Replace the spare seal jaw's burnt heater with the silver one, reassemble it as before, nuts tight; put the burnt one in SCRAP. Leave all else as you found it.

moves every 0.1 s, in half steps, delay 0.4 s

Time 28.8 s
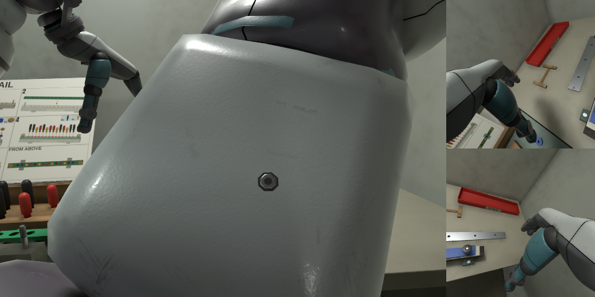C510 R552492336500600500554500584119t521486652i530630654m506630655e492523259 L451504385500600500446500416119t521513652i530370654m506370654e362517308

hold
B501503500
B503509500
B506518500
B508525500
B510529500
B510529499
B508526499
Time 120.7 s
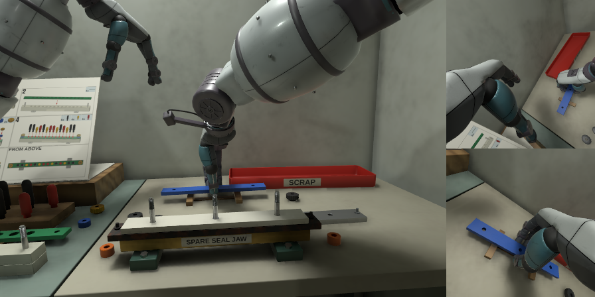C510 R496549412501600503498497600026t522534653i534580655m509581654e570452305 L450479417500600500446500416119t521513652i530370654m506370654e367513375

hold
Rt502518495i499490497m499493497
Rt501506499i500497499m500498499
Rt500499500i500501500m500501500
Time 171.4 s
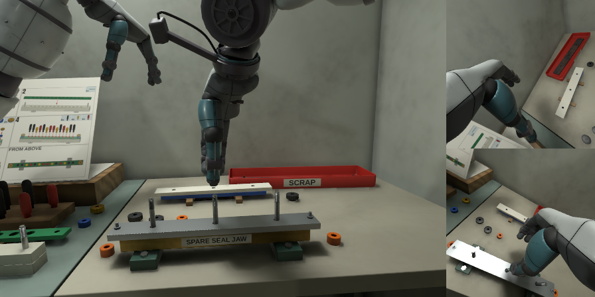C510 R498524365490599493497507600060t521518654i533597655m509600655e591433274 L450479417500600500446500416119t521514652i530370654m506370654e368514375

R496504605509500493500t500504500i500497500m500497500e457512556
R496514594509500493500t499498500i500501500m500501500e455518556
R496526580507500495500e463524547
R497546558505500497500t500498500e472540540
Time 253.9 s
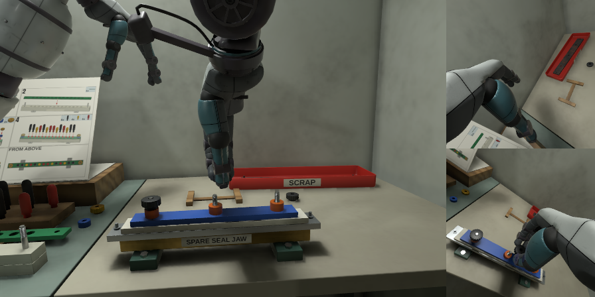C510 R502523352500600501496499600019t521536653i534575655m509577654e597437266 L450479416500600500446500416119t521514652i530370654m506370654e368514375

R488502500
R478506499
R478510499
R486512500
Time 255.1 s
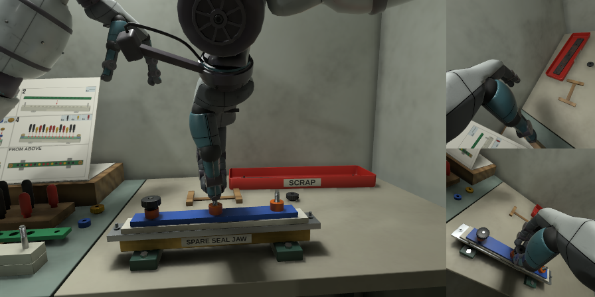C510 R498527352500600500497500600019t521536653i534575655m509577654e596440270 L450479417500600500446500416119t521514652i530370654m506370654e368514375

R500506500e497500504
R500512500e497500504
R500510500
hold
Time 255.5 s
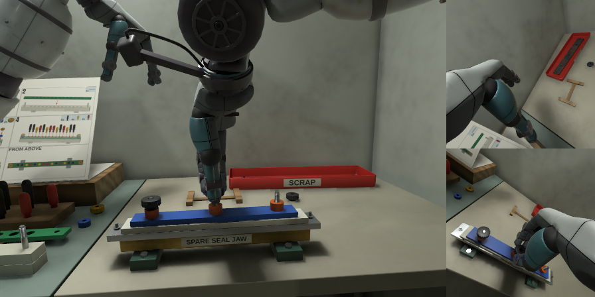C510 R498529352500600500497500600019t521536653i534575655m509577654e596441270 L450479417500600500446500416119t521514652i530370654m506370654e368514375

hold
hold
R502500500t502512497i499493498m499494498
R503500505t501504499i500498499m500498499
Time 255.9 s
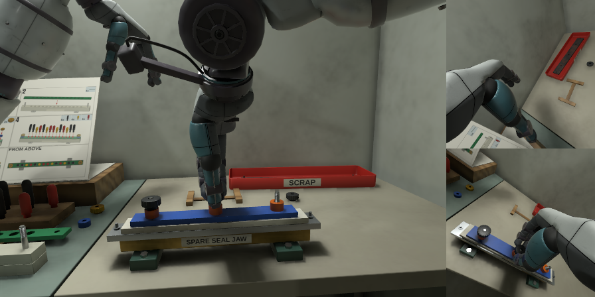C510 R498530352500600500497500600019t521536653i534575655m509577654e595441270 L450480417500600500446500416119t521514652i530370654m506370654e368515376

R502502510t500499500i500501500m500501500
R497504518500498500500
R490504525500496500500i500502500m500502500
R486502528500494500500t500503499i500502500m500502500
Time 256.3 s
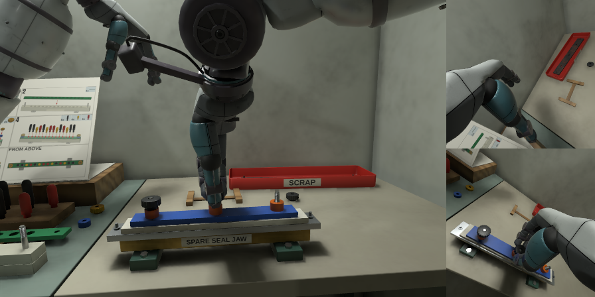C510 R498530352500600500496500600020t522536653i534575655m509577654e595441270 L450479417500600500446500416119t521514652i530370654m506370654e368514376

R484502528500492500500t501505499i500504500m500504500
R486504528502490500500t501506498i500508500m500508500
R496504530502490500500t501510498i500508500e492494511
R506502529502490500500t499513498e495496505
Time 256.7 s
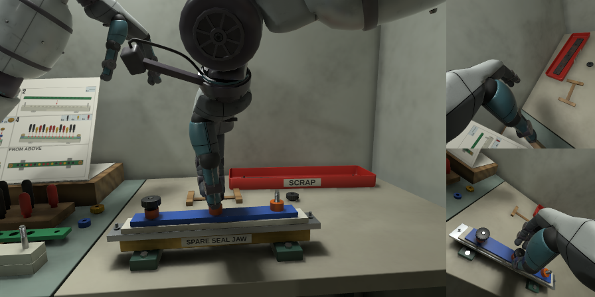C510 R497530355500600499494501600032t520525654i534577654m509578654e595441272 L450479416500600500446500416119t521514652i530370654m506370654e368514376

R514500526502490500500t495515498e501496496
R521502521502490500500t490517498
R528504512500490500500t488513498
R532502505502490500500t486507499
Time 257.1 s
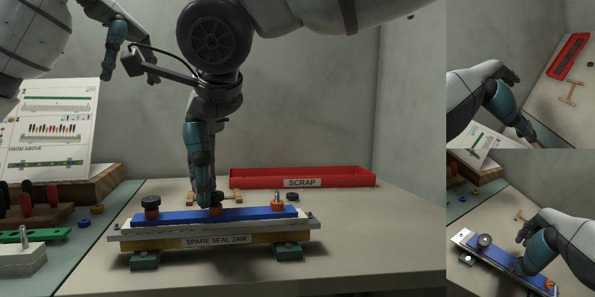C510 R494531358500600499489501599045t526519654i534584654m509585654e592441276 L450479416500600500446500416119t521514652i530370654m506370654e368514376

R528504488500488500500t484497500
R517504478500488500500t487491501
R506504475500488500500t492486502
R496502475500490500500t498485503
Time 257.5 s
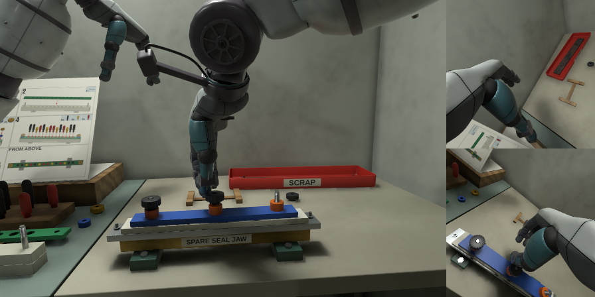C510 R497530363500600500482500598025t528541651i534586654m509586654e593440275 L449479417500600500446500416119t521514652i530370654m506370654e368514376

R487502478500490500500t502486503
R480502483500492500500t505489502
R475502490500492500500t509493502e492496513
R472500498500490500500t511497501e489494519
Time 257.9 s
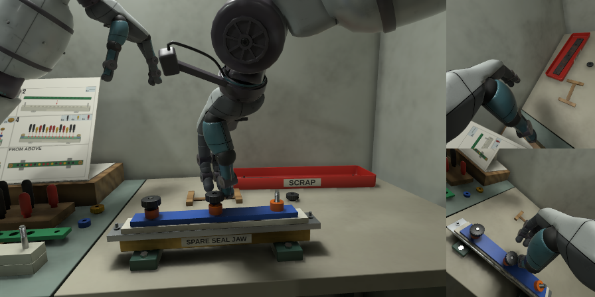C510 R500531359500600500475500597029t512536651i534586654m509586654e596440270 L450479417500600500446500416119t521514652i530370654m506370654e368514376

R473500506500490500500t512502501e487494522
R478502515500492502500t511508500e489498521
R487502520500492502500t507512500
R494500525500490500500t503515499
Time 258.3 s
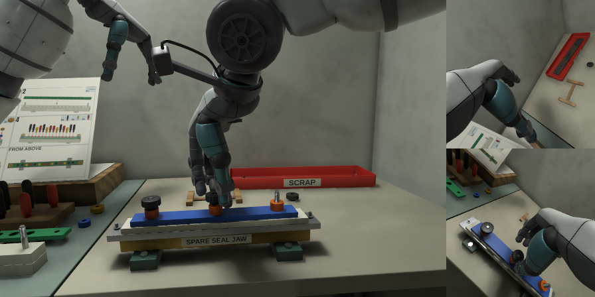C510 R497531356500600500469500595046t513519653i534586654m509586654e596440269 L450479417500600500446500416119t521514652i530370654m506370654e368514376

R504500525500490500500t499517498
R513500522502490500500t495518498
R524500518502490500500t492514498
R529500510502490500500t486510499
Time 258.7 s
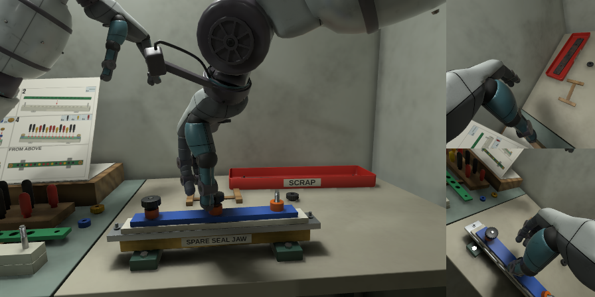C510 R493531358499600500464500593050t527515654i534586654m509586654e593438273 L450479416500600500446500416119t521514652i530370654m506370654e368514375

R529502498500490500500t483501500
R524506487500488500500t484492501
R515506478500488500500t487485502
R506506473500490500500t493481503e507490481
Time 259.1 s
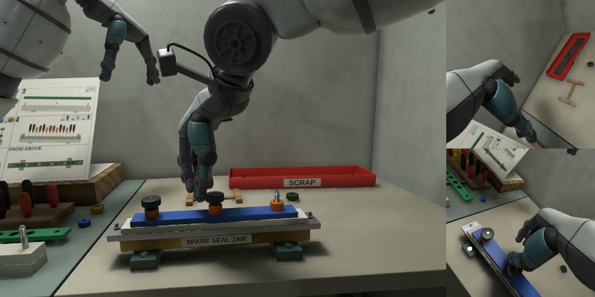C510 R493531361499600500458500591030t536535652i534586654m509586654e593437274 L449479417500600500446500416119t521514652i530370654m506370654e368514375

R494504473500490500500t499480504e501490490
R485502476500490500500t504483503e498496498
R478500483498492500500t508489502e497498506
R475502490498492500500t510495501e494502513
